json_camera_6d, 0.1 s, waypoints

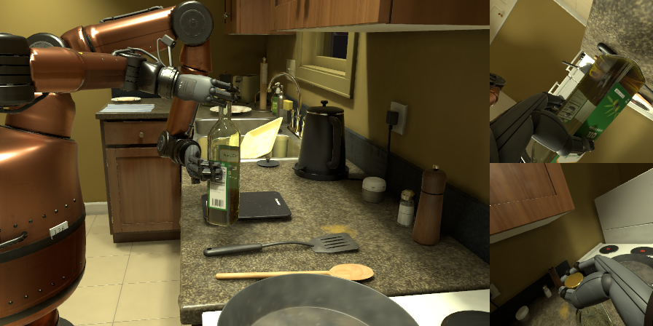R -26 -141 858, 77 16 62, 58 23 -78, 3, tips 13 30 103, 21 47 104, 5 45 104, -9 35 52. L -45 16 890, 93 11 -36, 38 -27 89, 55, tips 14 -5 105, 18 -72 105, 4 -72 105, -10 -72 102. Camera 434, 1 -96 -29
{"right": {"position": [-0.026, -0.141, 0.858], "rotation": [0.270, -0.960, -0.080, 0.583, 0.229, -0.780], "gripper": 0.003, "thumb": [0.013, 0.030, 0.103], "index": [0.021, 0.047, 0.104], "middle": [0.005, 0.045, 0.104], "ring": [-0.009, 0.035, 0.052]}, "left": {"position": [-0.045, 0.016, 0.890], "rotation": [-0.005, 0.957, 0.291, 0.377, -0.267, 0.887], "gripper": 0.055, "thumb": [0.014, -0.005, 0.105], "index": [0.018, -0.072, 0.105], "middle": [0.004, -0.072, 0.105], "ring": [-0.010, -0.072, 0.102]}}

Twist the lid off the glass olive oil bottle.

{"right": {"position": [-0.027, -0.142, 0.859], "rotation": [0.257, -0.964, -0.065, 0.632, 0.218, -0.744], "gripper": 0.000, "thumb": [0.016, 0.059, 0.088], "index": [0.017, 0.032, 0.097], "middle": [0.004, 0.032, 0.096], "ring": [-0.009, 0.036, 0.050]}, "left": {"position": [-0.046, 0.016, 0.890], "rotation": [-0.003, 0.953, 0.302, 0.433, -0.271, 0.860], "gripper": 0.041, "thumb": [0.010, -0.050, 0.092], "index": [0.018, -0.046, 0.101], "middle": [0.003, -0.058, 0.102], "ring": [-0.010, -0.066, 0.102]}}
